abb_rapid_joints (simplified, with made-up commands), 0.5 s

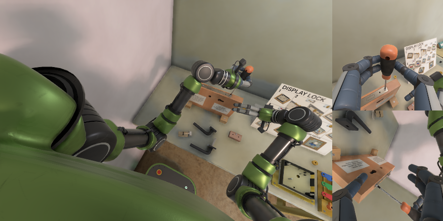R joints 12 13 110 32 -104 -104, 546 -138 233, 6 91 -41, -47 39 79, 90, tips 0 -54 145, 12 53 147, -12 53 146. L joints -19 19 115 52 -77 66, 633 -84 368, 82 -46 -34, -50 -86 -2, 25, tips 0 21 144, 12 -21 146, -12 -21 146. Torso joints 637. Base. Camera 88 29 825, 43 22 -88, 46 -89 0
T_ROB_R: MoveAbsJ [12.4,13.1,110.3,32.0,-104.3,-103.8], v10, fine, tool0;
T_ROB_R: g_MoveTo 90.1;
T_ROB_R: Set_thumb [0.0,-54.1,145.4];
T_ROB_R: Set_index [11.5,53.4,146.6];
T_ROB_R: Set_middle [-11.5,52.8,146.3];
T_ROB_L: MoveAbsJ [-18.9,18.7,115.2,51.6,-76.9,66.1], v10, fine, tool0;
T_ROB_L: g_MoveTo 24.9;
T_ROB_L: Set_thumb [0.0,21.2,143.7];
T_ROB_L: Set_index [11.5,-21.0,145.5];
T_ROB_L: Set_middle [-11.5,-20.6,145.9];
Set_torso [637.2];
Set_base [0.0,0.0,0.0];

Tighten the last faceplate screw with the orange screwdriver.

T_ROB_R: MoveAbsJ [12.5,12.9,110.9,32.1,-104.5,-103.7], v10, fine, tool0;
T_ROB_R: g_MoveTo 89.5;
T_ROB_R: Set_thumb [0.0,-54.6,145.5];
T_ROB_R: Set_index [11.5,53.0,146.6];
T_ROB_R: Set_middle [-11.5,52.4,146.3];
T_ROB_L: MoveAbsJ [-12.5,24.1,108.0,68.5,-90.5,56.5], v150, fine, tool0;
T_ROB_L: g_MoveTo 10.0;
T_ROB_L: Set_thumb [0.0,-7.1,130.3];
T_ROB_L: Set_index [11.5,4.3,134.5];
T_ROB_L: Set_middle [-11.5,2.8,136.6];
Set_base [0.0,0.1,0.0];
